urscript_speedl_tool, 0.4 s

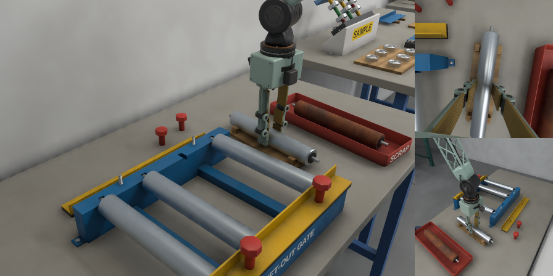R 178 567 984, 0 100 0, 78 0 63, 46. Base. Camera 611, 0 51 86, 100 1 0

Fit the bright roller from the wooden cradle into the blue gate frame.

speedl(in_tool([-0.004, -0.010, -0.186, 0.00, 0.00, 0.00]), a=5)
rq_move(202)
set_base([0.000, 0.000, 0.000])
